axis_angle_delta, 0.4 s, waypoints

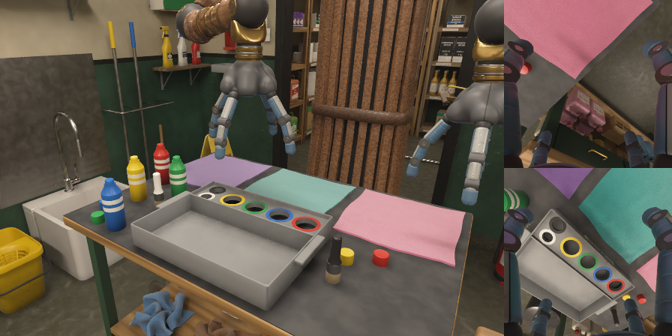R 585 -47 189, 0 0 -100, 0 100 0, 195, tips 0 -110 179, 109 0 179, 0 109 179, -109 0 179. L 492 412 165, 7 6 -100, -100 3 -7, 195, tips 0 110 179, 110 0 179, 0 -110 179, -110 0 179. Base. Camera 1231 398 428, -77 -52 -37, -56 83 0

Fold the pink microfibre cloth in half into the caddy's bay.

right position: 0.0 0.0 0.0; thumb: 0.0 0.0 0.0; middle: 0.0 0.0 0.0
left position: -6.1 -1.1 -1.6; rotation: -0.65 0.75 0.11 5.7
base: 0.0 0.0 0.0
